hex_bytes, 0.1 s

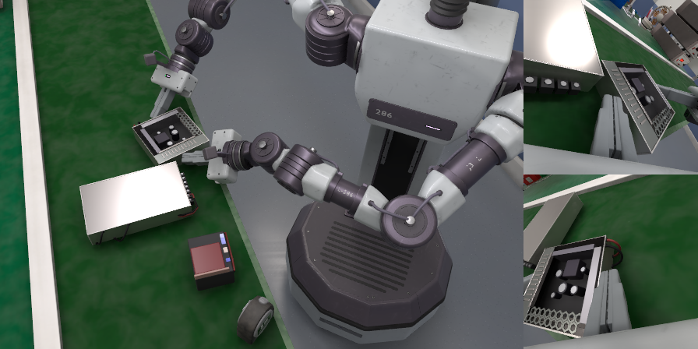R -259 803 845, -44 57 -69, -75 19 63, 0. L -177 803 723, -89 37 27, 10 -40 91, 0. Camera 822, 0 76 65, 100 0 0

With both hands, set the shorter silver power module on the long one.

8467F17CE800800800FFF84B8237E2800800800FEF
